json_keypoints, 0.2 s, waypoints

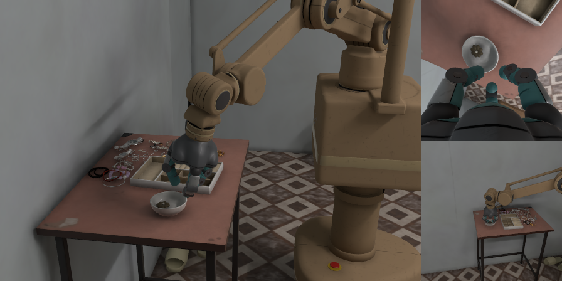R 485 637 821, 25 -4 -97, -95 17 -25, 30, tips 0 -25 119, 22 13 119, -22 13 119. Camera 282 1538 1290, 15 -92 -37, -99 -16 -1
{"arm": {"points": [455.0, 642.1, 937.0, 508.9, 632.7, 827.3, 461.3, 641.1, 814.6], "thumb": [0.0, -25.3, 119.2], "index": [22.0, 12.7, 119.2], "middle": [-22.0, 12.7, 119.3]}}

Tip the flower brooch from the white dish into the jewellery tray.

{"arm": {"points": [455.3, 641.0, 892.1, 509.1, 631.5, 782.3, 461.2, 640.3, 769.6], "thumb": [0.0, -25.6, 119.3], "index": [22.2, 13.1, 119.4], "middle": [-22.2, 13.1, 119.4]}}
